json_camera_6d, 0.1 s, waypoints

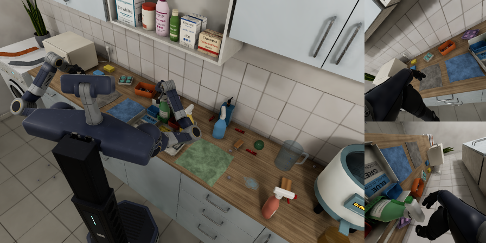R -117 -189 1537, 29 24 93, -81 -46 37, 51, tips 15 13 124, 24 80 126, 7 80 125, -10 41 64, -22 39 59. L -633 -243 1416, -6 72 70, -26 66 -70, 96, tips 15 12 123, 24 -105 124, 6 -106 125, -10 -40 66, -21 -38 60. Base. Camera 1197, 7 -71 -70
{"right": {"position": [-0.117, -0.189, 1.537], "rotation": [-0.517, 0.854, -0.060, -0.806, -0.462, 0.369], "gripper": 0.051, "thumb": [0.015, 0.013, 0.124], "index": [0.024, 0.080, 0.126], "middle": [0.007, 0.080, 0.125], "ring": [-0.010, 0.041, 0.064], "little": [-0.022, 0.039, 0.059]}, "left": {"position": [-0.633, -0.243, 1.416], "rotation": [0.963, 0.227, -0.145, -0.262, 0.660, -0.704], "gripper": 0.096, "thumb": [0.015, 0.012, 0.123], "index": [0.024, -0.105, 0.124], "middle": [0.006, -0.106, 0.125], "ring": [-0.010, -0.040, 0.066], "little": [-0.021, -0.038, 0.060]}, "base": [0.000, 0.000, 0.000]}

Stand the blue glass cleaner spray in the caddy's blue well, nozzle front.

{"right": {"position": [-0.098, -0.202, 1.506], "rotation": [-0.616, 0.787, -0.033, -0.711, -0.537, 0.455], "gripper": 0.052, "thumb": [0.015, 0.014, 0.124], "index": [0.024, 0.080, 0.126], "middle": [0.007, 0.080, 0.125], "ring": [-0.010, 0.041, 0.065], "little": [-0.021, 0.039, 0.059]}, "left": {"position": [-0.633, -0.243, 1.416], "rotation": [0.963, 0.228, -0.145, -0.262, 0.661, -0.703], "gripper": 0.096, "thumb": [0.015, 0.012, 0.123], "index": [0.023, -0.106, 0.124], "middle": [0.006, -0.106, 0.125], "ring": [-0.010, -0.040, 0.066], "little": [-0.021, -0.038, 0.060]}, "base": [0.000, 0.000, 0.001]}
